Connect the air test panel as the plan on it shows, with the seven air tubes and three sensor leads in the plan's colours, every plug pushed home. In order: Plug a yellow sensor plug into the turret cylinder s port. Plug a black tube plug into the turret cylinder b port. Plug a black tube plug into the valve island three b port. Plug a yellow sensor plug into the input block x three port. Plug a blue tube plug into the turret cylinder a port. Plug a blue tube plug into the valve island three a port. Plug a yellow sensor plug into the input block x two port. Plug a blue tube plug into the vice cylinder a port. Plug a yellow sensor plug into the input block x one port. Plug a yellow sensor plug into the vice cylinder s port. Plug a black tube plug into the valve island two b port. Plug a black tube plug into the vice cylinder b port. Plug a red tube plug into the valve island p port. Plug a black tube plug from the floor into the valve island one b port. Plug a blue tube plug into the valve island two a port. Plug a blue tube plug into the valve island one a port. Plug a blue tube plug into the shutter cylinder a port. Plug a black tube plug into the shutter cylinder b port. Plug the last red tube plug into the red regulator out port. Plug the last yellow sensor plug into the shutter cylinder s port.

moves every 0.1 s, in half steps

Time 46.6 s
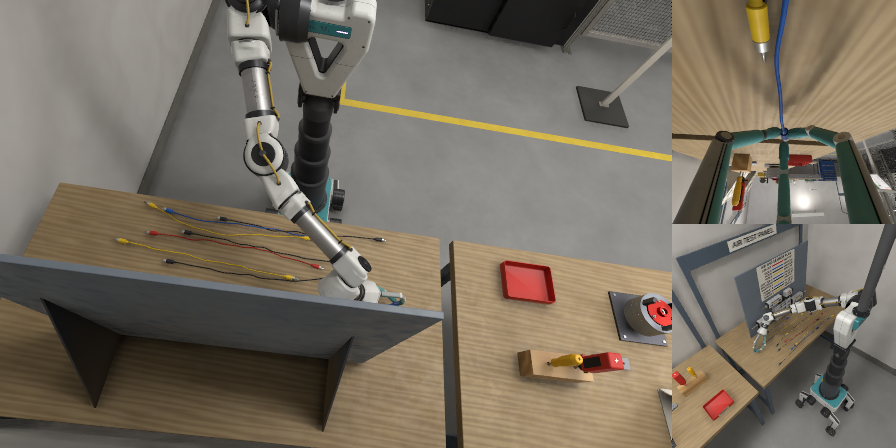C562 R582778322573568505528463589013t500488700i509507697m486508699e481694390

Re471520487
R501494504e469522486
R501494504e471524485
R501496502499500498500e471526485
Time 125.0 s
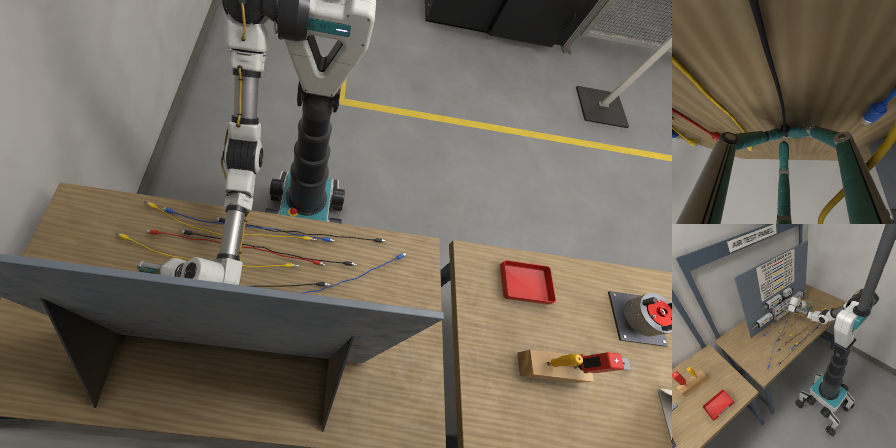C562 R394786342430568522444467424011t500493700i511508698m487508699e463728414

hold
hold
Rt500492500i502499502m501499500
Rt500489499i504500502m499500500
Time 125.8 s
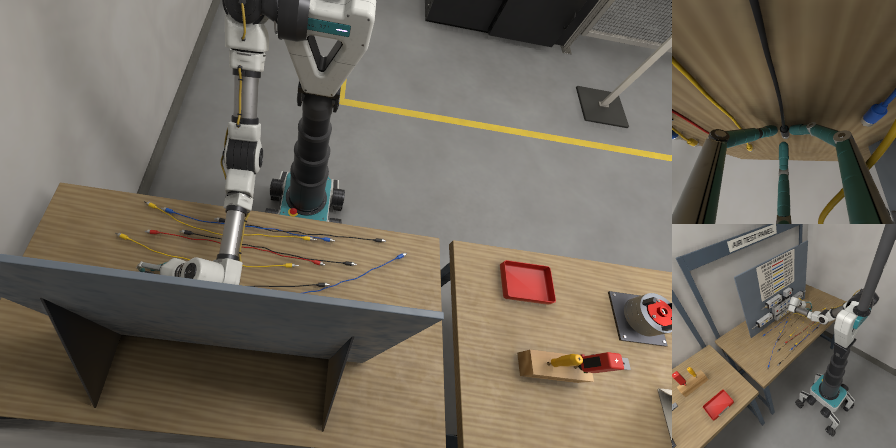C562 R394786342430568522444467424020t500483700i515508700m486508699e463728414

Rt500502500
R503500503
R503502503
R502504501
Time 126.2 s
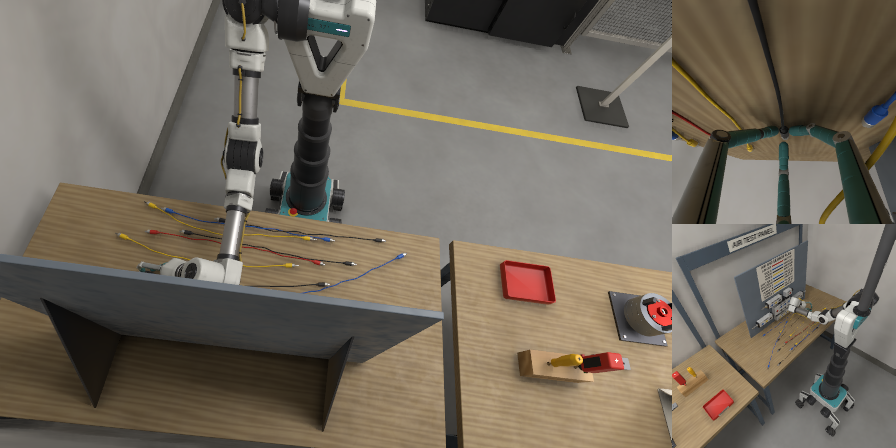C562 R394786342430568522444467424019t500484699i513508700m486508699e463728414

R501504502
R501504502
Ri502500500
hold
hold
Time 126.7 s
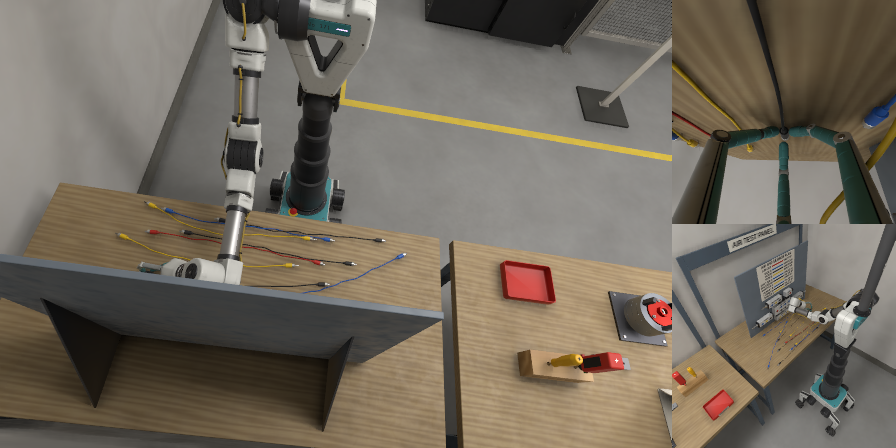C562 R394787342430568522444467424018t500485699i512508699m486508699e463727414

Ri503499500
Rt500498501
hold
Ri503499501
hold
Rt500498501i503499501
Ri504499501
hold
Rt500514497i483490493m501500500
hold
Rt500511498i486491494
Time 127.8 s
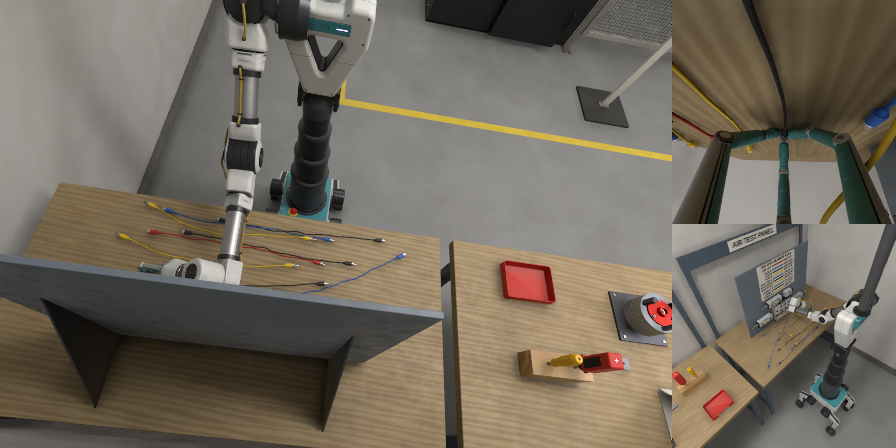C562 R394787342430568522444467424012t500489699i506509697m487508699e463727413

Rt500507498i495487496
Rt500508498i499486497
Ri500486498
hold
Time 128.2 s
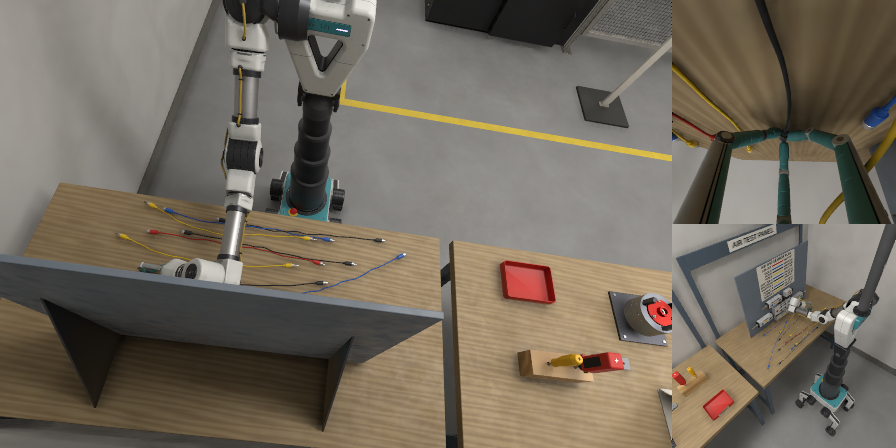C562 R394787341430568522444467424012t500489700i505509697m487508699e463727413

Rt500509497
Ri496488497
hold
hold
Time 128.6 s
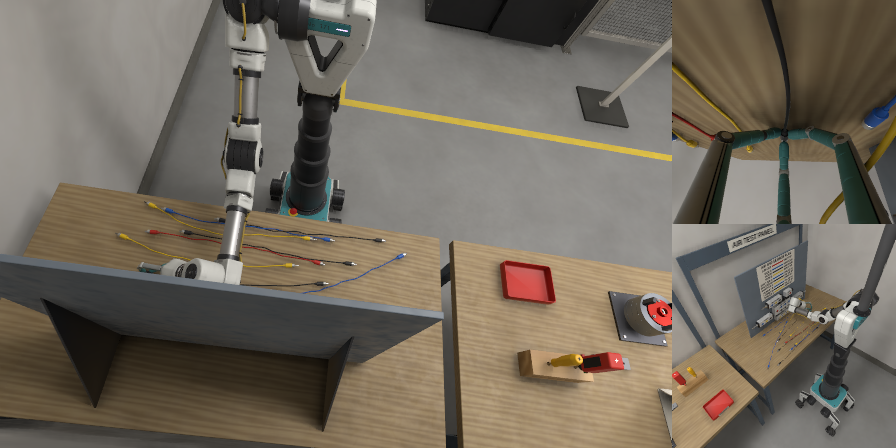C562 R394787342430568522444467424012t500489699i508508698m487508699e463727413

hold
R501498502
R501494502
R501486502
